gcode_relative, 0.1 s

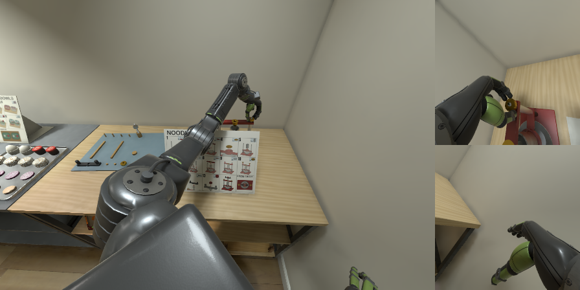R 368 -134 71, 58 0 -81, 81 -1 58, 96, tips 15 -12 123, 21 106 124, 4 106 125, -13 107 122, -28 104 102. L 623 465 237, -1 0 -100, -99 12 1, 28, tips 16 -25 124, 24 -67 125, 6 -69 124, -10 -40 65, -21 -39 59. Base. Head 51 43. Camera 75 66 646, 46 57 -68, 78 -63 0

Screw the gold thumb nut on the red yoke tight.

T2 G91 G1 X-0.2 Y-0.6 Z-0.5 A-0.1 B0.1 C12.1 S29.3
